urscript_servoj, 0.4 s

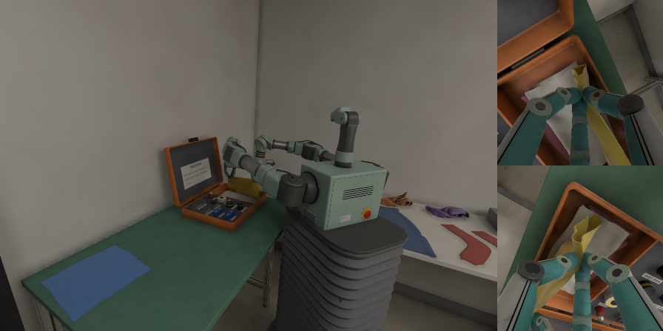R joints 98 -7 -90 48 -116 106 72, 594 98 139, 5 11 -99, -65 76 5, 0, tips 0 -11 147, 6 3 149, -4 6 149. L joints 101 20 -109 46 -100 82 -47, 732 215 130, 30 -6 -95, 63 -74 24, 0, tips 0 12 147, 6 -3 148, -4 -3 148. Torso joints 330. Base. Camera -606 675 622, 88 -38 -28, -39 -92 4
servoj([1.7090, -0.1254, -1.5756, 0.8421, -2.0199, 1.8475, 1.2538]) # right
rq_move(255) # right
set_thumb([0.000, -0.011, 0.147]) # right
set_index([0.006, 0.003, 0.149]) # right
set_middle([-0.004, 0.006, 0.149]) # right
servoj([1.7691, 0.3482, -1.8951, 0.8065, -1.7507, 1.4346, -0.8193]) # left
rq_move(255) # left
set_thumb([0.000, 0.012, 0.147]) # left
set_index([0.006, -0.003, 0.148]) # left
set_middle([-0.004, -0.003, 0.148]) # left
set_torso([0.330])
set_base([0.000, 0.000, 0.0000])

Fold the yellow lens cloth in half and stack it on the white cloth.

servoj([1.6984, -0.1148, -1.5806, 0.8315, -2.0203, 1.8382, 1.2367]) # right
rq_move(219) # right
set_thumb([0.000, 0.007, 0.137]) # right
set_index([-0.020, -0.012, 0.131]) # right
set_middle([0.020, -0.012, 0.131]) # right
servoj([1.7467, 0.3174, -1.8857, 0.7524, -1.7410, 1.4253, -0.8369]) # left
rq_move(226) # left
set_thumb([0.000, -0.006, 0.138]) # left
set_index([-0.017, 0.010, 0.132]) # left
set_middle([0.019, 0.011, 0.131]) # left
set_base([0.000, 0.000, -0.0004])
